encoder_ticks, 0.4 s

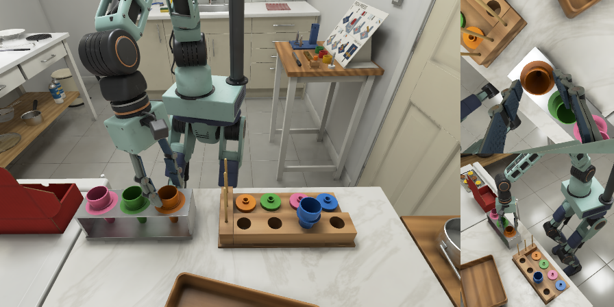R joints -21 24 -15 102 20 52 -79, 522 118 131, 6 17 -98, 96 -27 1, 57. Torso joints 351. Camera 852 358 533, -75 -21 -63, -25 97 -2
1813,2324,1874,3206,2272,2637,1145,57,351

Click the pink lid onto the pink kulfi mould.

1750,2249,1884,3194,2206,2719,1219,57,351
